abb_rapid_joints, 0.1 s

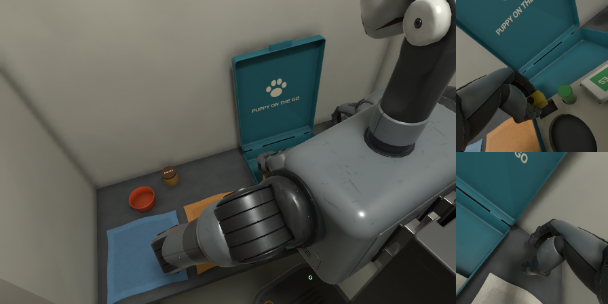R joints -30 24 1 130 12 -63 21, 393 -374 119, 0 0 -100, 98 -21 0, 44, tips 17 17 124, 26 77 125, 6 77 125, -13 40 67. L joints 28 33 -83 122 -6 -85 82, 367 -34 110, 0 1 -100, -98 21 1, 26, tips 17 -24 124, 25 -66 124, 6 -66 124, -13 -42 57. Torso joints 753. Base. Camera -96 326 930, 59 -27 -76, -50 -86 -9
T_ROB_R: MoveAbsJ [-30.0,24.5,1.2,130.0,12.1,-63.5,20.9], vmax, fine, tool0;
T_ROB_R: g_MoveTo 44.0;
T_ROB_R: Set_thumb [17.1,16.7,123.9];
T_ROB_R: Set_index [26.3,77.1,124.8];
T_ROB_R: Set_middle [5.6,77.2,124.5];
T_ROB_R: Set_ring [-13.1,40.1,66.7];
T_ROB_L: MoveAbsJ [27.9,33.3,-82.9,122.2,-5.8,-84.5,82.0], vmax, fine, tool0;
T_ROB_L: g_MoveTo 25.5;
T_ROB_L: Set_thumb [16.6,-24.0,123.6];
T_ROB_L: Set_index [25.2,-65.8,124.5];
T_ROB_L: Set_middle [5.6,-66.2,124.2];
T_ROB_L: Set_ring [-13.5,-42.0,57.2];
Set_torso [753.1];
Set_base [0.0,0.0,0.0];

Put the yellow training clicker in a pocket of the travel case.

T_ROB_R: g_MoveTo 44.4;
T_ROB_R: Set_thumb [17.2,16.8,123.9];
T_ROB_R: Set_index [26.4,77.2,124.8];
T_ROB_R: Set_middle [5.6,76.4,124.4];
T_ROB_R: Set_ring [-13.3,40.0,66.1];
T_ROB_L: MoveAbsJ [27.0,33.0,-83.6,119.5,-7.2,-81.9,82.9], vmax, fine, tool0;
T_ROB_L: g_MoveTo 10.9;
T_ROB_L: Set_thumb [17.5,-34.5,120.8];
T_ROB_L: Set_index [24.3,-60.2,123.3];
T_ROB_L: Set_middle [5.6,-61.6,122.9];
T_ROB_L: Set_ring [-13.3,-41.6,57.4];
